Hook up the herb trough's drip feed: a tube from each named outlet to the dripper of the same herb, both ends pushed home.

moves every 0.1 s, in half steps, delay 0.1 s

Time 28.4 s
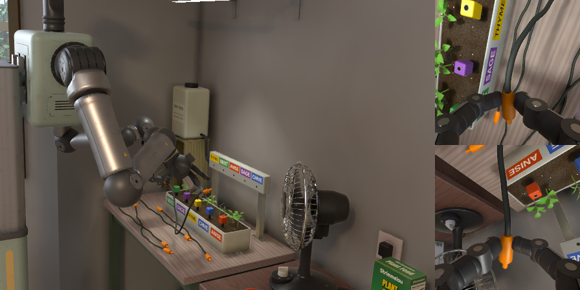C513 R494629648566574512497487599007t500486644i523579645m500511644r477584643e445602558 L459642707537592514431537438007t500514643i523422645m500489644r477419644e361611724

R535474541505472490500 L531482474493472474500r500503501
R539480543506472495500 L532486476493474474500
R539486540504472502500 L532490476491474473500
R545488537503472506500e558432495 L534490475493476471500e502516446
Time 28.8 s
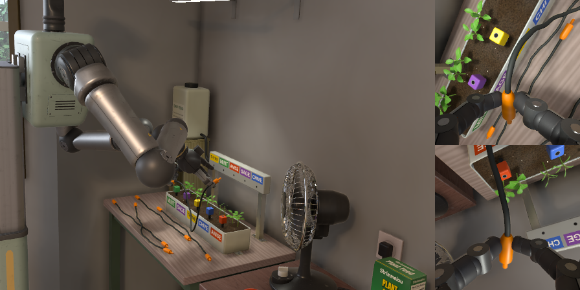C513 R502624657566569528475485596007t500486644i523579645m500511644r477584643e465587557 L467639702550585518454544423007t500514643i523422645m500489644r477422645e366610724

R542492540504472510500e542452502 L532492473491478470500e485522424
R541494539502474514500e526476514 L532492476491480470500e469524419
R538496538501474518500e523488525 L532496476490480468500e465518426
R535496535501476521500 L532500479489480467500
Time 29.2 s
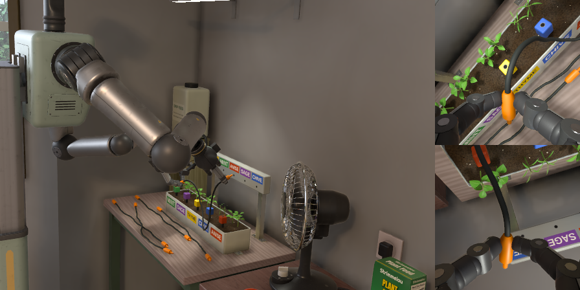C513 R511624666553574541458481589007t500486644i523579645m500511644r477584643e474577558 L476637696564574522478546414007t500514643i523422645m500489644r477422645e363615710

R533500533499478523500 L532502479490482466500
R531502531499480523500 L532502479490486466500
R530504527500480524500 L532500479489488464500
R526508522499482525500 L531502480489488464500
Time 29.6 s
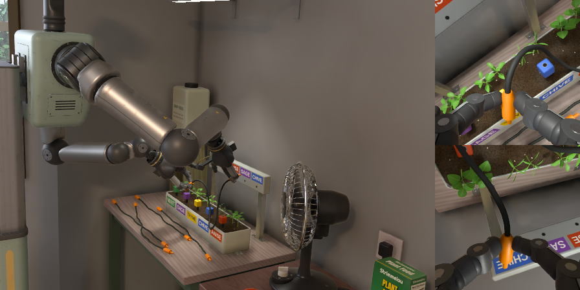C513 R518625673532582548447473581007t500486644i523579645m500511644r477584643e479575565 L484638692577558526500541409007t500514643i523422645m500489644r477422645e357617699

R523514519499482525500 L529502479489490464500e499500487
R521518516500482524500 L529502479489492464500e506500492
R519520512500484524500 L529502481486494464500
R517520509500486524500 L530502483486494464500
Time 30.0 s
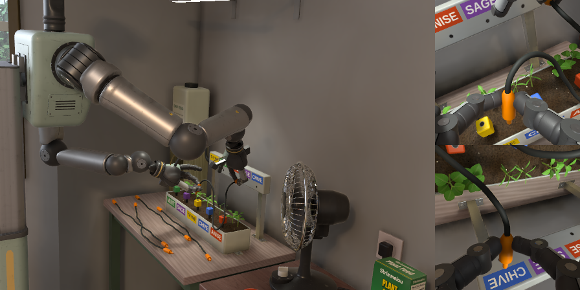C513 R524628677509586550443463573007t500486644i523579645m500511644r477584643e484573574 L491638687588538528517530406007t500514643i523422645m500489644r477422645e357617695

R514520509500488524500 L530502483487496465500
R511520506501490521500 L529500481489498467500
R507518505501492516500 L523500487490498471500
R503512503500494511500 L513500491492498480500
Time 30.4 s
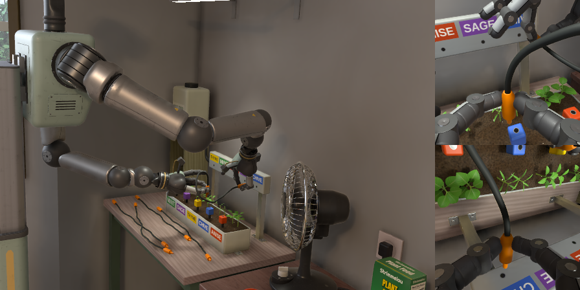C513 R527633679489586551444453568007t500486644i523579645m500511644r477584643e487570585 L498638683594517528525515404007t500514643i523422645m500489644r477422645e360616691

R501504501500496506500e510482523 L506498495496500487500
L500498497
hold
hold
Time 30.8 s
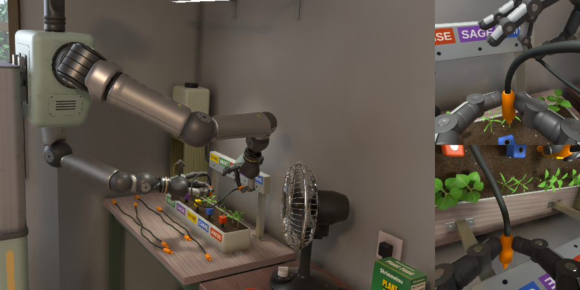C513 R527635679484585550444450566007t500486644i523579645m500511644r477584643e489567590 L500638682595511528527511404007t500514643i523422645m500489644r477422645e362616689

hold
hold
L497500506
R496496501
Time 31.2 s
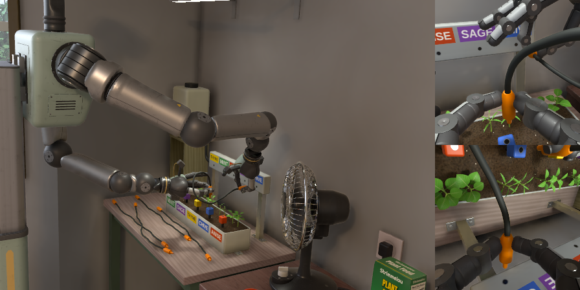C513 R527635679484585550444450566007t500486644i523579645m500511644r477584643e489567590 L500639682595511528527511404007t500514643i523422645m500489644r477422645e362616689

hold
hold
hold
hold
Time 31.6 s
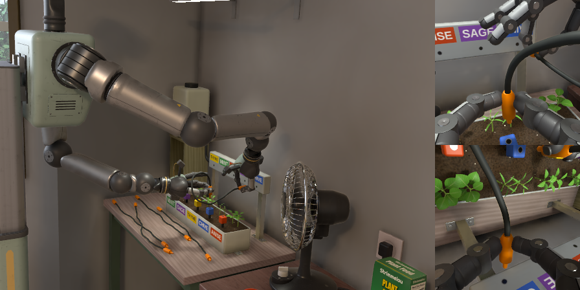C513 R527635679484585550444451566007t500486644i523579645m500511644r477584643e489567590 L500639683595511528527511404007t500514643i523422645m500489644r477422645e362616690

hold
R504502510 L500510503500500503500
R512504516 L501520504498500504500
R516504521499502501500 L501524507498500504500
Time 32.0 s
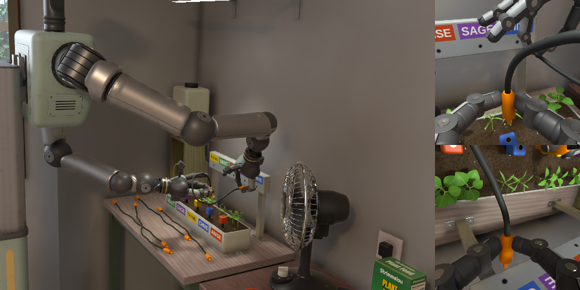C513 R528635680484585550444450566007t500486644i523579645m500511644r477584643e489567591 L500640683595512528526511404007t500514643i523422645m500489644r477422645e362616690

R515504519 L501524507498500504500
R508502512 L498514504
R500500503 L497502500
hold
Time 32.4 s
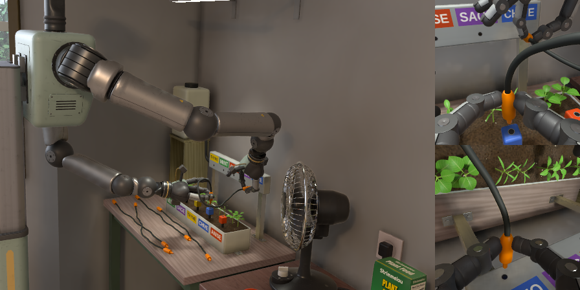C513 R532637684484585550445450567007t500486644i523579645m500511644r477584643e490565598 L501645684595515528526511404007t500514643i523422645m500489644r477422645e363616689

hold
hold
hold
hold
R507494505 L496506501494500511500
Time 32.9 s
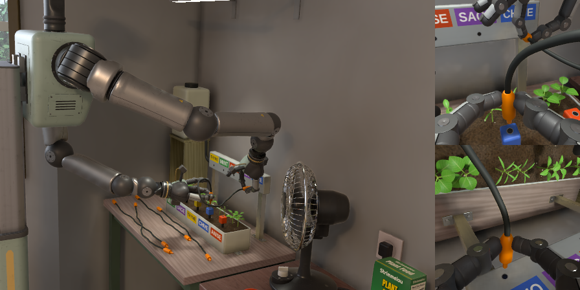C513 R532636683484585550445450567007t500486644i523579645m500511644r477584643e490565598 L501645684595515528526511404007t500514643i523422645m500489644r477422645e363616689

R517492509 L494514500488500522500e503500503
R515496513 L497516500491500517500e508498503
R509502510 L501514504t500473486m500539472
R505500506 L500510503
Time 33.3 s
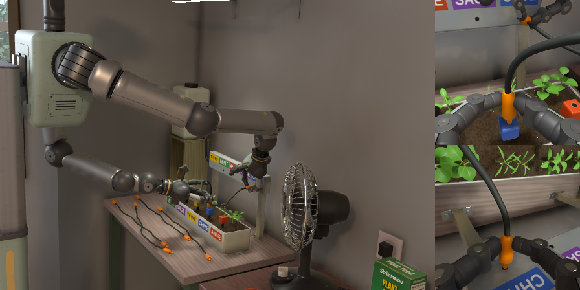C513 R535636685484585550445450567007t500486644i523579645m500511644r477584643e491562603 L501648683593526526525508404007t500514643i523422645m500489644r477422645e363616690

R504496504 L497508500
R503496503 L494508500
hold
hold
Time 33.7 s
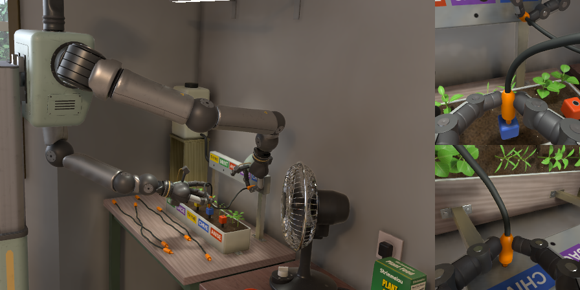C513 R536636686484585550445450567007t500486644i523579645m500511644r477584643e491560607 L501648683593525526525508404007t500514644i523422645m500489644r477422645e364616689

hold
hold
hold
hold
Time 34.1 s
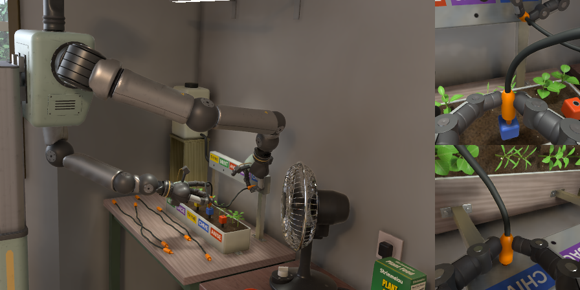C513 R536636686484585550445450567007t500486644i523579645m500511644r477584643e491560607 L501648683593525526525508404007t500514644i523422645m500489644r477422645e364616689

hold
hold
hold
hold
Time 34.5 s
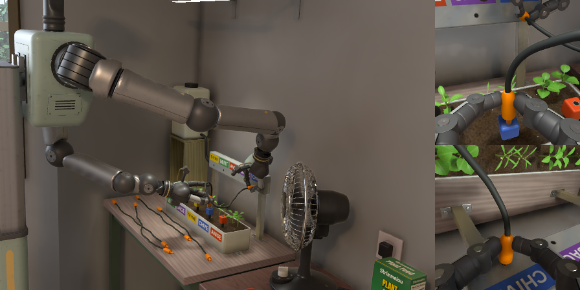C513 R536636686484585550445450567007t500486644i523579645m500511644r477584643e491560607 L501648683593525526525508404007t500514644i523422645m500489644r477422645e364616689

hold
L496502501
L496496501500500500500
L499490501503500492500
L501488501506500486500
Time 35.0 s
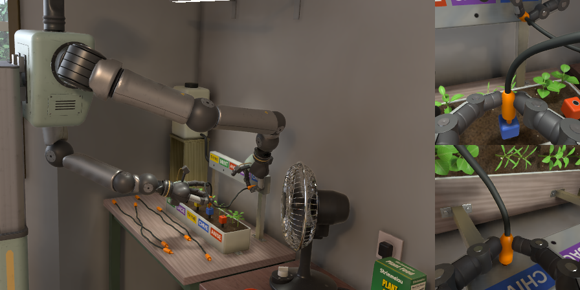C513 R536636686484585550445450567007t500486644i523579645m500511644r477584643e491560607 L501648683593525526525508404007t500514644i523422645m500489644r477422645e363616689

L500490500
L497494500502500496500
hold
hold
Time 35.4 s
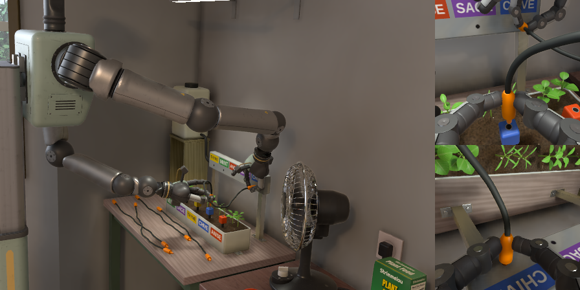C513 R536636686484585550445450567007t500486644i523579645m500511644r477584643e491560607 L501646683594518527526510404007t500514644i523422645m500489644r477422645e364616689

L496504501
L496510501
L499512501
L503510503
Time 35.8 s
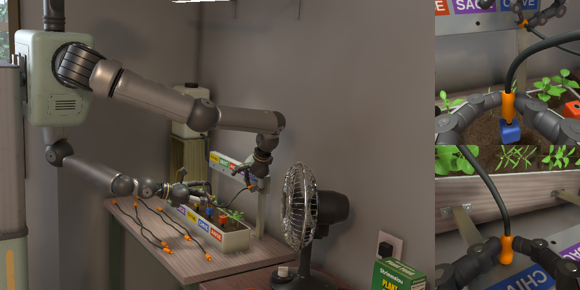C513 R536636686484585550445450567007t500486644i523579645m500511644r477584643e491560607 L501648683594519527526510404007t500514644i523422645m500489644r477422645e364616689

L500508503
L496508501
L496508501
L496506501
